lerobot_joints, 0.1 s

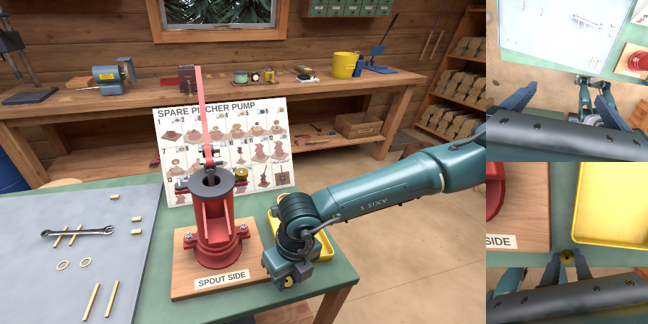R joints 96 43 -120 123 -102 66 66, 348 -162 14, 0 -1 -100, 28 -96 1, 26. L joints 0 126 23 98 130 -103 20, 346 388 397, 0 0 -100, 0 -100 0, 110. Torso joints 410. Base. Head -11 34. Camera 116 -18 506, 81 -16 -57, -20 -98 0
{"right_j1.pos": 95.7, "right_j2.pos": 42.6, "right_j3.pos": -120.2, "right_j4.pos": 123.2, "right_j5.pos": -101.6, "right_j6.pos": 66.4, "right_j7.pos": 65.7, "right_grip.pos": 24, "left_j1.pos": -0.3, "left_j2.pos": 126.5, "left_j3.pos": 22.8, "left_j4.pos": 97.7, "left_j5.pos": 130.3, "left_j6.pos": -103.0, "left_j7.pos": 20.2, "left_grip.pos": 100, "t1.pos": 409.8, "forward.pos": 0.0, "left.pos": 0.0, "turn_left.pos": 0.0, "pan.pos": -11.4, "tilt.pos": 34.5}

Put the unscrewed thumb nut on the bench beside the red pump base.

{"right_j1.pos": 95.7, "right_j2.pos": 42.6, "right_j3.pos": -120.2, "right_j4.pos": 123.2, "right_j5.pos": -101.6, "right_j6.pos": 66.4, "right_j7.pos": 65.6, "right_grip.pos": 33, "left_j1.pos": -0.3, "left_j2.pos": 126.5, "left_j3.pos": 22.8, "left_j4.pos": 97.7, "left_j5.pos": 130.3, "left_j6.pos": -103.0, "left_j7.pos": 20.2, "left_grip.pos": 100, "t1.pos": 409.8, "forward.pos": -0.1, "left.pos": -0.1, "turn_left.pos": 0.0, "pan.pos": -11.4, "tilt.pos": 34.4}
